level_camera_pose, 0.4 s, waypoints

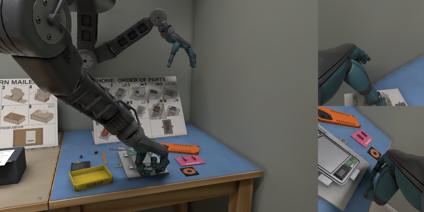R -13 351 687, 3 100 1, 93 -3 38, 6, tips 18 32 107, 18 60 109, 7 45 63, -10 43 55. L 99 40 1106, 0 100 0, -95 0 -30, 96, tips 15 12 123, 21 -106 124, 4 -106 125, -13 -107 122. Base. Camera 368, 0 20 98, 100 -1 0
R497588422503600501593497538006t500500500i500500500m500500500r500500500 L525510526500600500405500470096t500500500i500500500m500500500r500500500 B500500500

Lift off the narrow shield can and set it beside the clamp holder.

R497593421503600501593497538000t500507496i502492495m500500501
